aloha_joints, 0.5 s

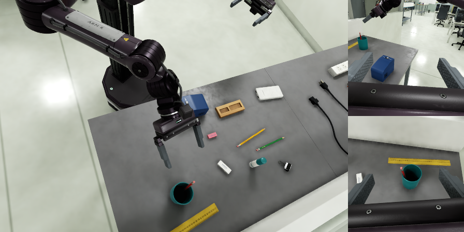R joints 120 66 -120 86 -47 -23 -62, 682 -492 1122, 73 -32 -60, -32 -94 11, 110. L joints 69 50 -58 83 -56 60 -133, 533 91 1176, -16 -98 -10, -99 16 2, 110. Torso joints 747. Camera 677 -670 1681, -15 40 -90, 78 61 14
[1.206, 0.881, -1.008, 1.455, -0.985, 1.053, -2.322, 1.00, 2.088, 1.153, -2.087, 1.502, -0.825, -0.403, -1.074, 1.00, 0.747]

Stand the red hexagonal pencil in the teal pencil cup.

done
